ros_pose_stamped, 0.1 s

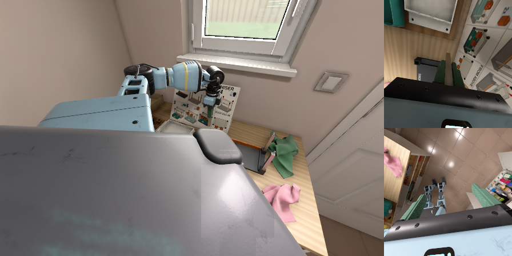R 350 -289 458, 1 1 -100, 0 -100 -1, 110. L 380 595 169, 0 0 -100, 70 72 0, 13. Base. Head 72 42. Camera 106 80 583, 23 71 -67, 95 -31 0
right_pose: {position: {x: 0.3502, y: -0.2885, z: 0.4581}, orientation: {x: -1.000, y: 0.000, z: -0.003, w: 0.003}}
right_gripper: {position: 0.1100}
left_pose: {position: {x: 0.3801, y: 0.5947, z: 0.1691}, orientation: {x: 0.375, y: 0.927, z: 0.000, w: 0.002}}
left_gripper: {position: 0.0135}
base: {forward: 0.0000, left: 0.0000, turn_left: 0.000}
head: {pan: 1.254, tilt: 0.729}

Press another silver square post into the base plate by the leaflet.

right_pose: {position: {x: 0.3503, y: -0.2886, z: 0.4580}, orientation: {x: -1.000, y: 0.000, z: -0.003, w: 0.003}}
left_pose: {position: {x: 0.4198, y: 0.5617, z: 0.1681}, orientation: {x: 0.376, y: 0.927, z: 0.001, w: 0.004}}
left_gripper: {position: 0.0005}
base: {forward: 0.0002, left: 0.0000, turn_left: 0.000}
